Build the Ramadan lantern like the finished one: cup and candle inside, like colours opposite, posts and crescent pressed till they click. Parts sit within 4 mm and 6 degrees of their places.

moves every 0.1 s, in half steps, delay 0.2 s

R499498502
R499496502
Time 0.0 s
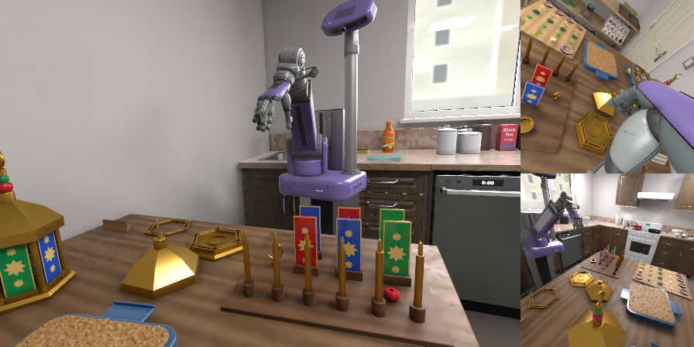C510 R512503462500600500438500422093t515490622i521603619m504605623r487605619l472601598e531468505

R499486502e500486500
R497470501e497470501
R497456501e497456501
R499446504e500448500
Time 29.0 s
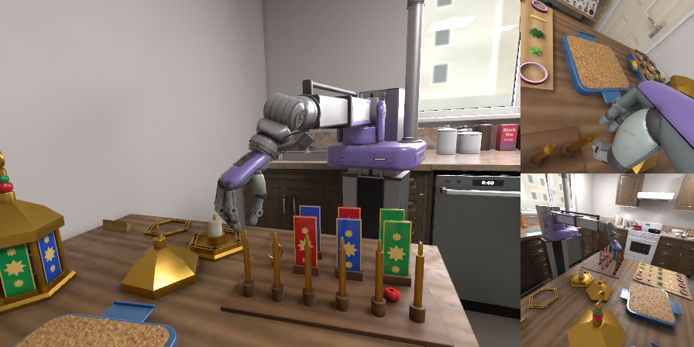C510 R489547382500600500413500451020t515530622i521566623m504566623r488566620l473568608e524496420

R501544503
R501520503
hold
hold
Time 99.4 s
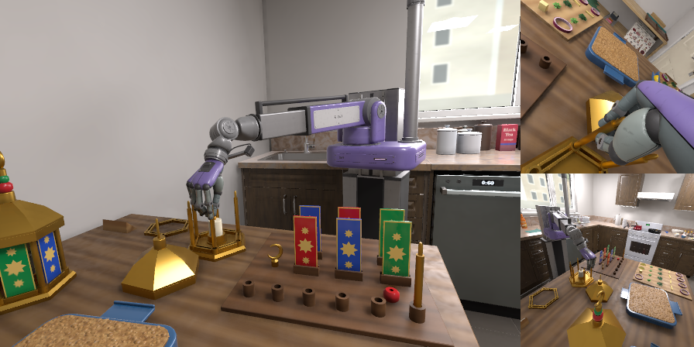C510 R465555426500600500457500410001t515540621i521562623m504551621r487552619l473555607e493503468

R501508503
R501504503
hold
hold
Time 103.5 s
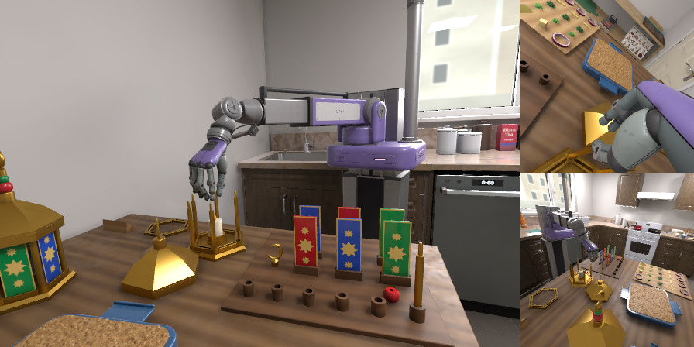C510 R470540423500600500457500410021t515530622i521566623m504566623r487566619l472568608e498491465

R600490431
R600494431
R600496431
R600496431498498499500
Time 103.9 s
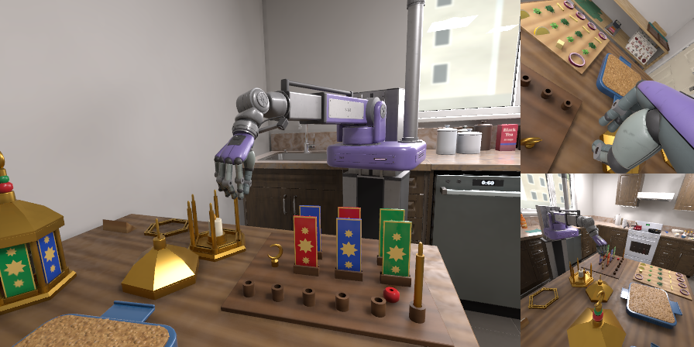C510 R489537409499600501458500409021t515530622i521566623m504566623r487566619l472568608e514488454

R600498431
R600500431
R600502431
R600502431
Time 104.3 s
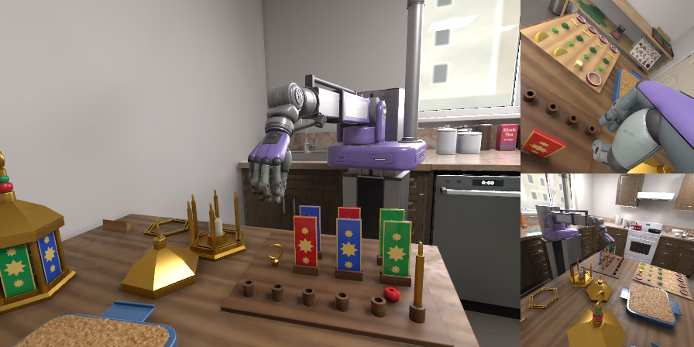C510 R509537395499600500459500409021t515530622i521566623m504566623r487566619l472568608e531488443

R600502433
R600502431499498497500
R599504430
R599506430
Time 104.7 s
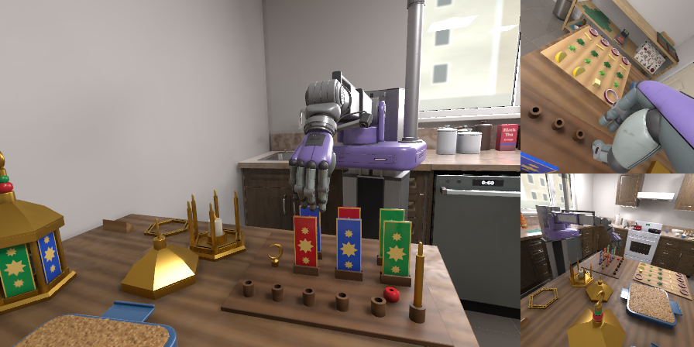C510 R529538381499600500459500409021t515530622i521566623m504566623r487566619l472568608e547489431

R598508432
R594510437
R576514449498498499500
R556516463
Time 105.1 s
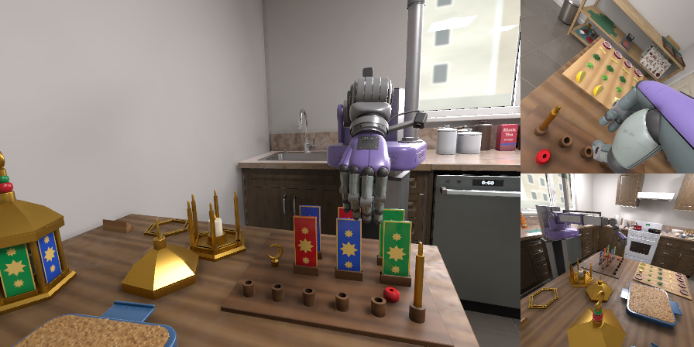C510 R548539367500600500459500409021t515530622i521566623m504566623r487566619l472568608e563490418

R528510483
R510502495500500500500
hold
hold
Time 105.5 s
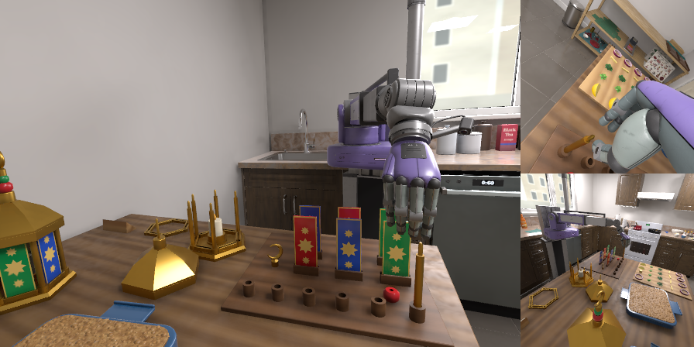C510 R560543359500600500460500408021t515530622i521566623m504566623r487566619l472568608e573493410

hold
hold
hold
R497498503
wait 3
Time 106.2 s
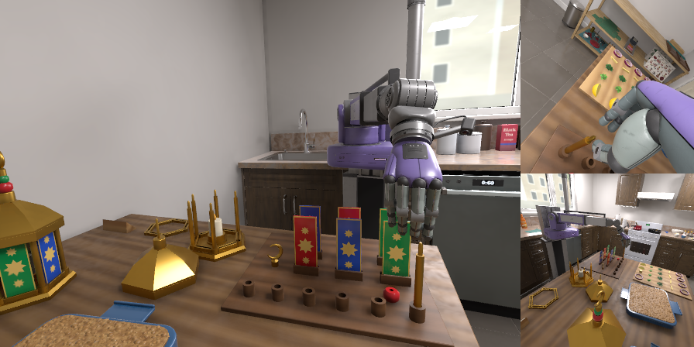C510 R560543359500600500460500408021t515530622i521566623m504566623r487566619l472568608e573493410

R499520504
R497544503
R497568503
R499574504
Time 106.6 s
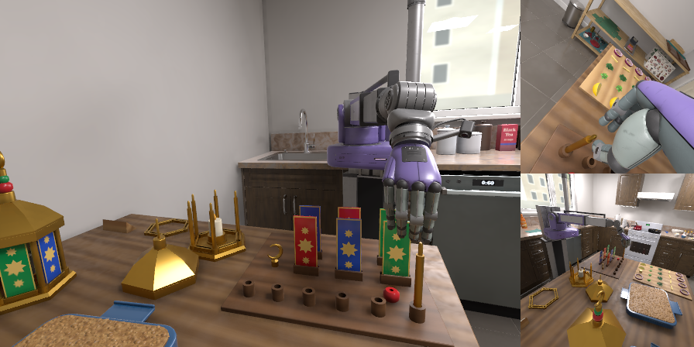C510 R560545359500600500460500408021t515530622i521566623m504566623r487566619l472568608e573494410

R499562502
R499542502
R499520502
hold
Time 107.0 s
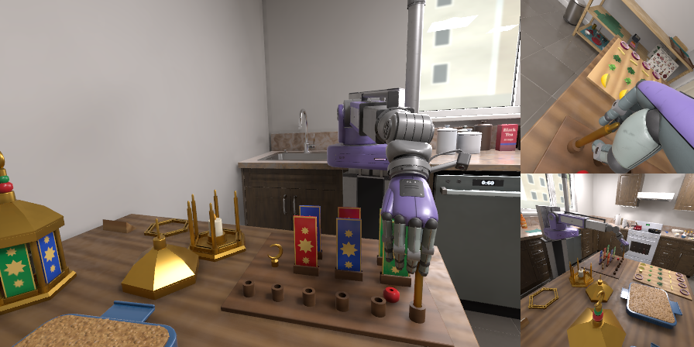C510 R560558359500600500460500408021t515530622i521566623m504566623r487566619l472568608e573505410

hold
Rt500501500i500496499m500499500r500499500l500497500
Rt500504501i500493499m500496501r500496500l500494500
Rt500504500m500496500l500494500
Rt500504500i500498500m500495500r500496500l500493500
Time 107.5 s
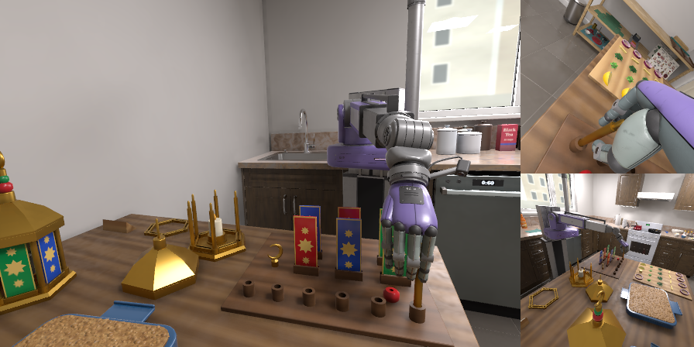C510 R560560359500600500460500408019t515530622i521563623m504565623r487565619l472566608e573508410

Rt500505500i500498500m500494500r500496500l500493499
Ri500496499r500496500l500493499
Rt500504500m500495500r500496500
Rt500499500i500501500m500494500r500496500
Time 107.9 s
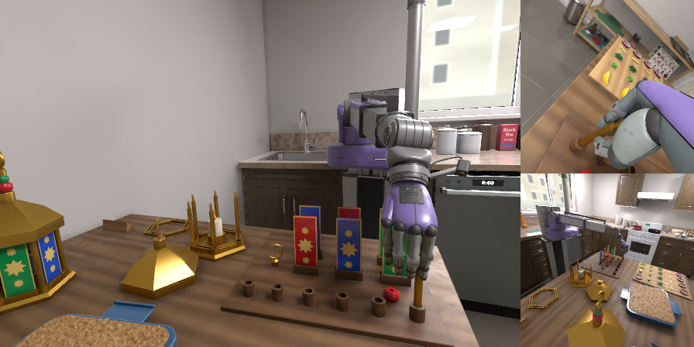C510 R560560359500600500460500408009t515535622i521559622m504558623r487560619l472557607e573508410

Rt501503499i500501500m500499500r500495500
Rt501508497i500497499m500500499
Rt501512496i500494499m500500499
Rt501511496i499492498m500498499r500499500
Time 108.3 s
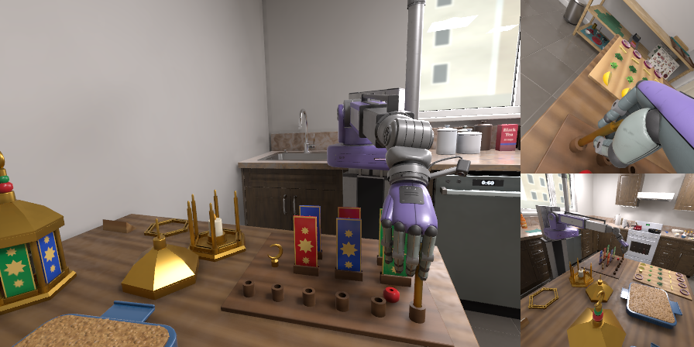C510 R560560359500600500460500408006t515536622i521560622m504554623r487554619l472554607e573508410

Ri499491498
Ri499490497r500499500
R500494504
R500480504r500499500
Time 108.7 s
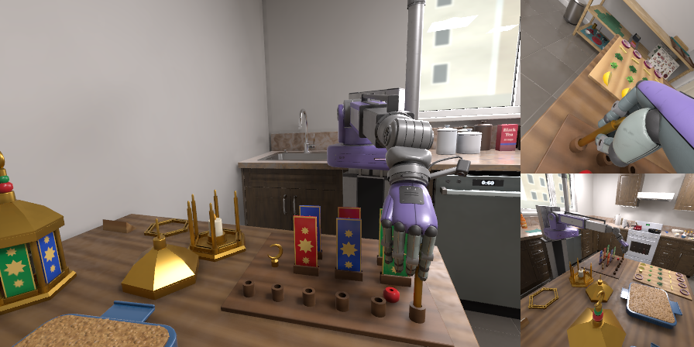C510 R560560359500600500460500408002t514539621i521560622m504552622r487553619l472554607e573508410

R499462504
R497446503
R491438507
R467440520500496500500
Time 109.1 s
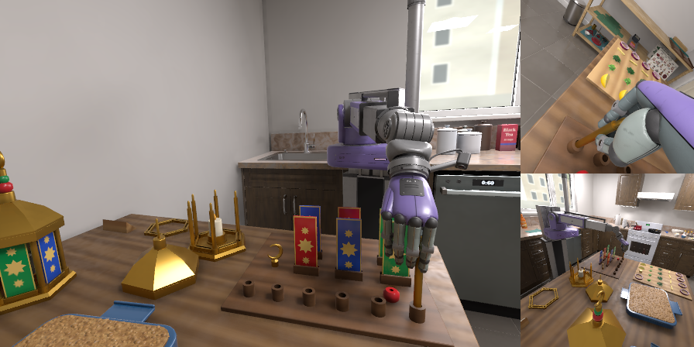C510 R560556359500600500460500408002t514539621i521560622m504552622r487552619l472554607e573505411

R440446535500494500500
R418452548500492500500
R409456556500490500500
R406460559500490500500
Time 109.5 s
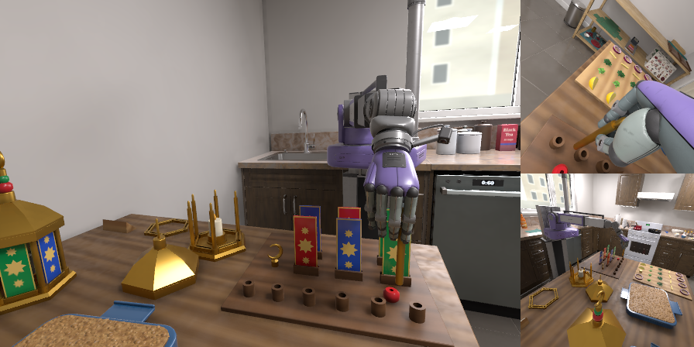C510 R552545363500600500462500407002t514539621i521560622m504552622r487552619l472554607e567496414

R405462561500490500500t503509497
R406464563500490500500
R407464566500490500500
R410466571500490500500
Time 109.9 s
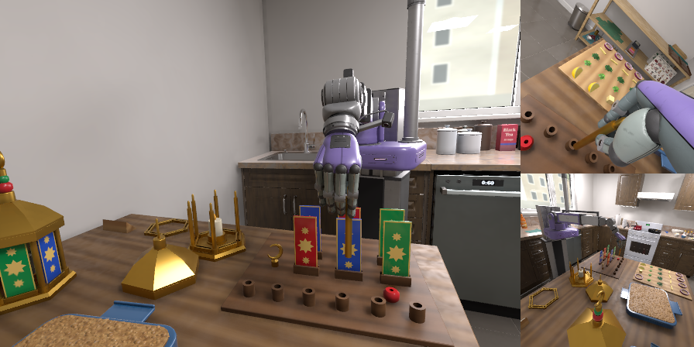C510 R533537374500600500469500405002t514539621i521560622m504552622r487552619l472554607e550489424

R411468573500490500500
R413470579500490500500
R416470582500490500500
R423472587500490500500
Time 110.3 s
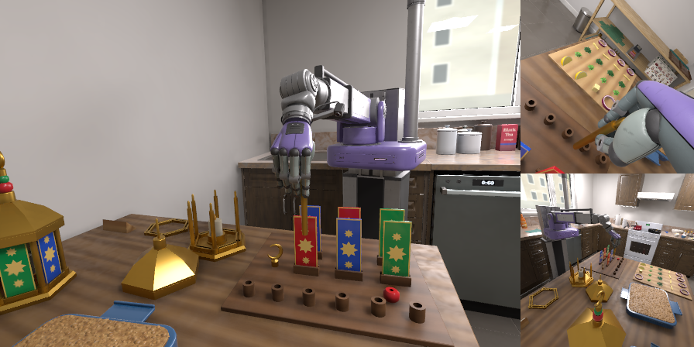C510 R516531387500600500476500403002t514538622i521559622m504552622r487552619l472554607e534484435

R427472588502490501500
R428472591502488501500
R432474592500488500500
R434476597500490500500
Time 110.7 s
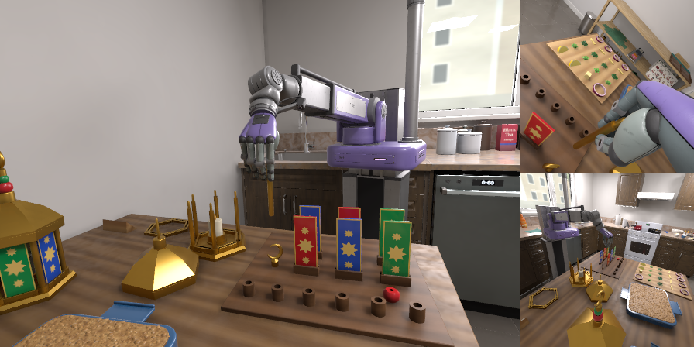C510 R500526404500600500483500401002t514538622i521559622m504552622r487552619l472554607e519480449

R438478598500490500500
R440480597502490501500
R444484594502490501500
R454492577502492501500
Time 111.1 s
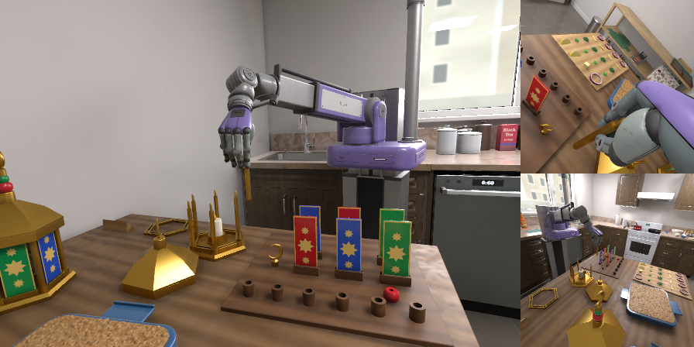C510 R488522422500600499490499400002t514538622i521559622m504552622r487552619l472554607e507476465

R466500558
R482502532500498500500
R495500513
hold
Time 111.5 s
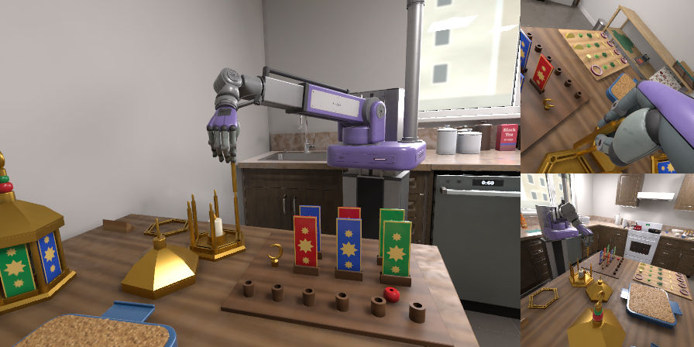C510 R479521436500600500495500400002t514538622i521559622m504552622r487552619l472554607e498475477

hold
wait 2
Rt504509497i500490497
R502498501
hold
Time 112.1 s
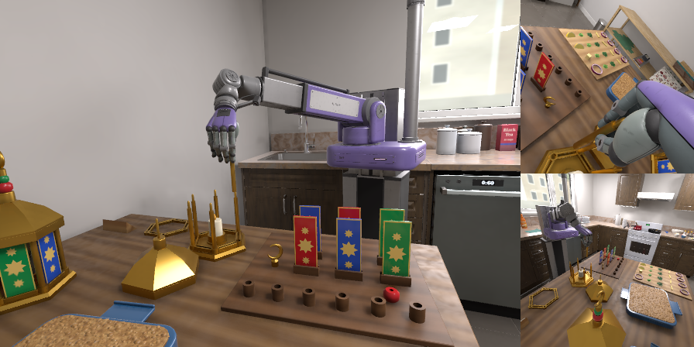C510 R479521437500600500495500400002t514538622i521559622m504552622r487552619l472554607e497475479

hold
hold
R501518503
R499538502
R500562500
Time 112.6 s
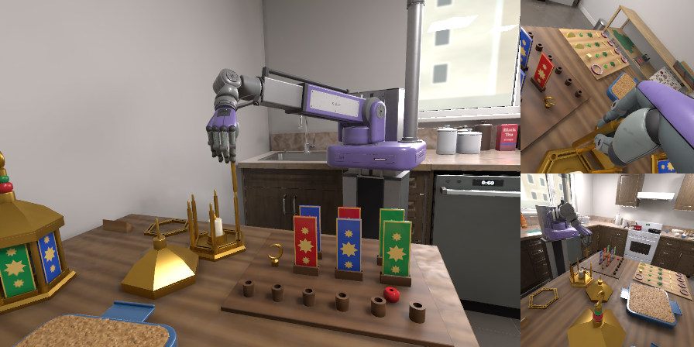C510 R479521436500600500495500400002t515538622i522559622m504552622r487552619l472554607e497475479

R498572499
R500582500
R499582502
R499580502
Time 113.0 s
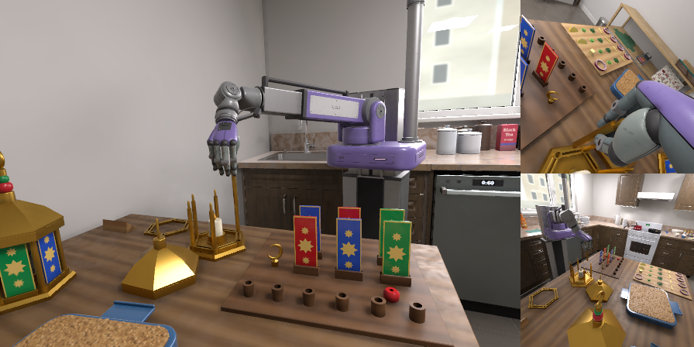C510 R479532436500600500495500400002t515538622i522559622m504552622r487552619l472554607e497484478

R499576502
R500564500
R502546501
R501522503
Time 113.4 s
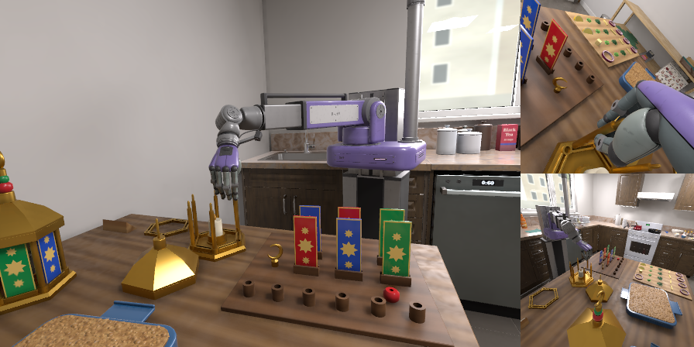C510 R479548436500600500495500400002t515538622i522559622m504552622r487552619l472554607e497497478

R501506503
hold
hold
R499500502
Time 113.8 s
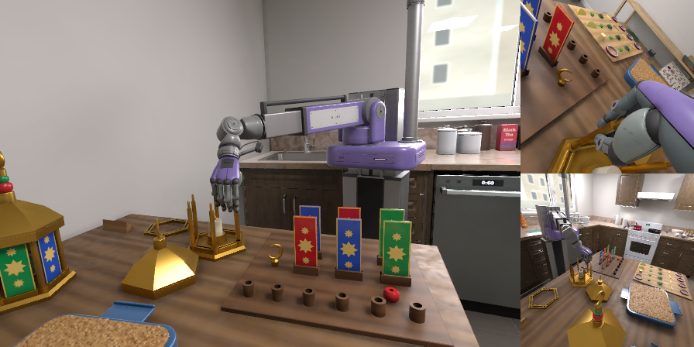C510 R478554436500600500495500400002t515538622i522559622m504552622r487552619l472554607e497503478

R499502502
R499506502
R501506503
R501508503
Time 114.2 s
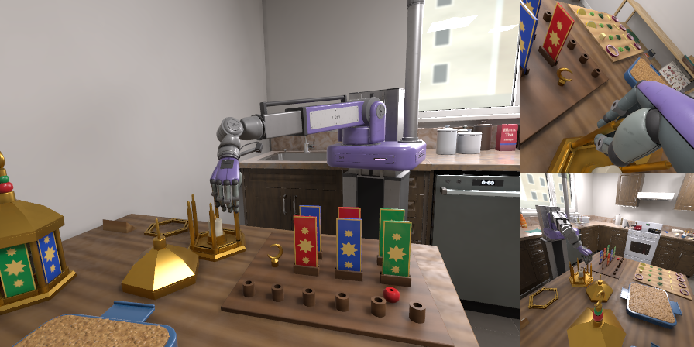C510 R478555436500600500495500400002t515538622i522559622m504552622r487552619l472554607e497503478

R501508503
hold
R500500500
hold
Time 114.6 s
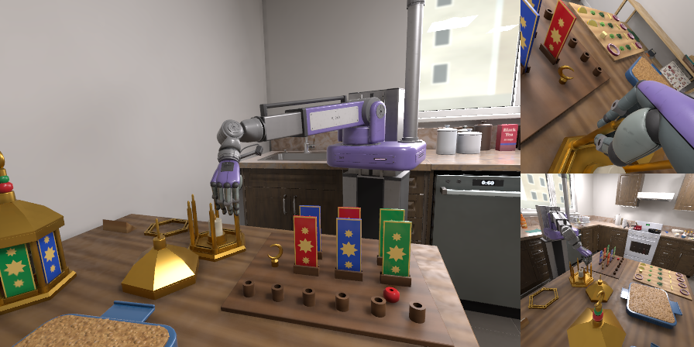C510 R478557436500600500495500400002t515538622i522559622m504552622r487552619l472554607e497505479

hold
hold
R501502503
R501508503t502507498i499492498
Rt501502499i500497499
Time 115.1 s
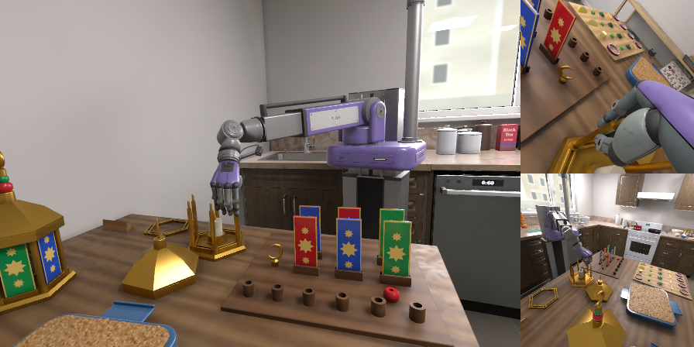C510 R478557436500600500495500400002t515538622i522559622m504552622r487552619l472554607e497505478

Rt500499500i500501500
Rm500501500r500501500l500501500
Ri500501500m500502500r500502500l500502500
Rt500499500i500501500m500502500r500502500
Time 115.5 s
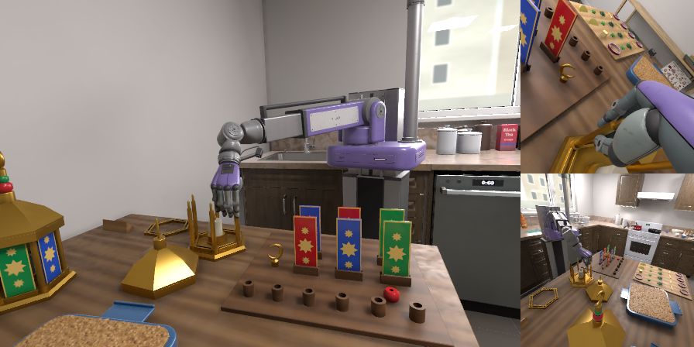C510 R478558436500600500495500400005t515537622i522561622m504552622r487552619l472554607e497506478

Rt500497500i500503500m500504500r500504500l500504501
Rt500493500i500507501m500509501r500508500l499508501
Rm500510501r500509500l500510500
Rr500509500
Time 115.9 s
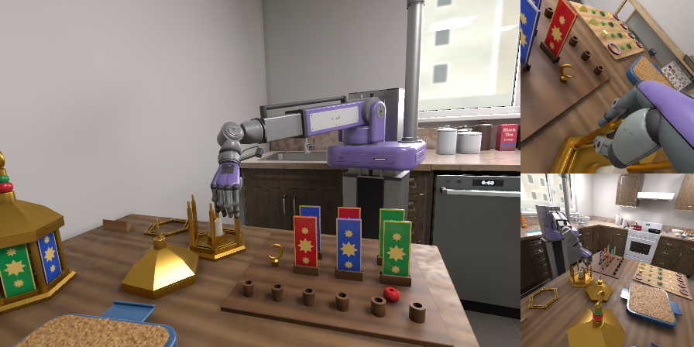C510 R478558436500600500495500400010t515535622i522563622m504556622r487555619l472558608e497506478

Ri499501500m500504500l501505500
hold
R501502503i499499500
R506516502i500498500
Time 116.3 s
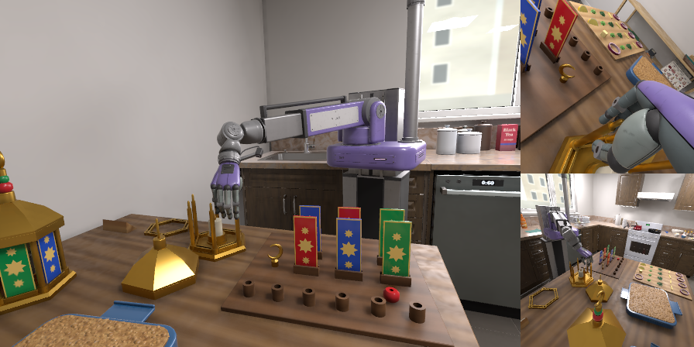C510 R478558436500600500495500400022t515530622i521568623m504565623r487565619l472567608e497506478

R509532503
R509544503i500498500
R505546504
R501536503
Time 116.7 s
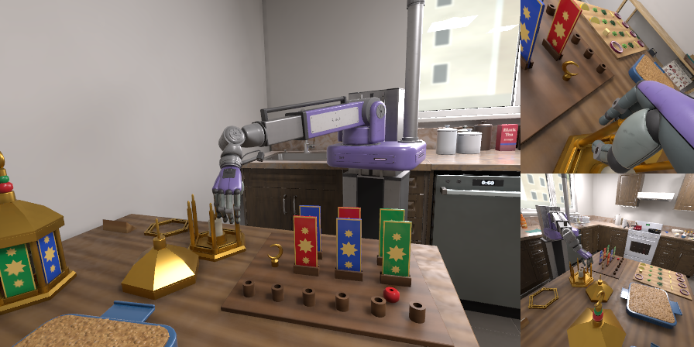C510 R480562436500600500495500400022t515529622i521566623m504566623r487566619l472568608e498508479

R501528503
R499522502
R499524502
R499528502
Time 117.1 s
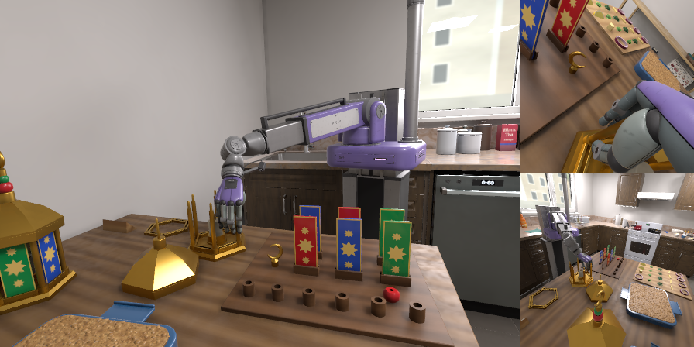C510 R480569437500600500495500400021t515529622i521565623m504566623r487566619l472568608e498515479

R501532503
hold
hold
hold
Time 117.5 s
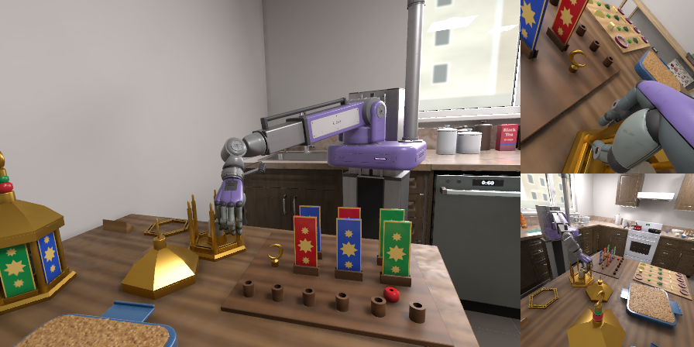C510 R480570436500600500495499400021t515529622i521565623m504566623r487566619l472568608e498516478

R499510502
R499486502
R499454502
R501420503
R501400503
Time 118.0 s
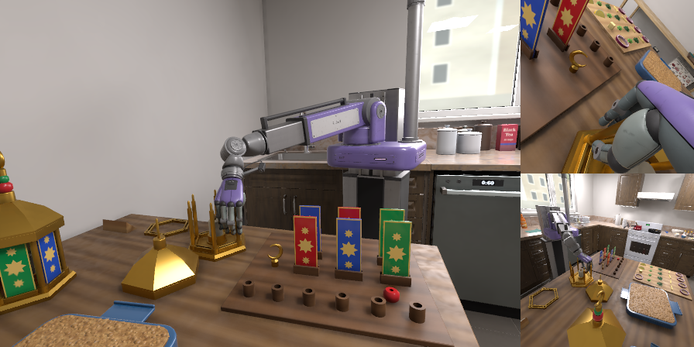C510 R480569437500600500495500400021t515529622i521565623m504566623r487566619l472568608e498515478

R501402503
R499414502
R499434502
R500462500
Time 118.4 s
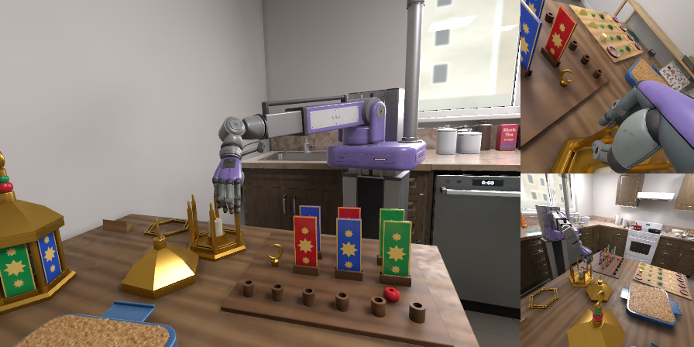C510 R480552437500600500495500400021t515529622i521565623m504566623r487566619l472568608e498501479

hold
hold
hold
Rt500499500i500502500
